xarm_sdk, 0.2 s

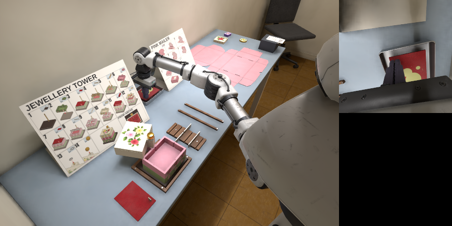R 902 73 833, -2 0 -100, 92 38 -2, 2. Base. Camera 112 413 1525, 62 -38 -69, -51 -86 1
arm.set_servo_cartesian([901.6, 72.8, 833.1, -179.0, -0.7, 112.6])
arm.set_gripper_position(13)
base.move(0.0, 0.0, 0.0)

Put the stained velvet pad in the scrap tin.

arm.set_servo_cartesian([901.1, 71.9, 824.1, -179.1, -0.7, 112.6])
arm.set_gripper_position(2)
base.move(-0.2, -0.2, 0.0)
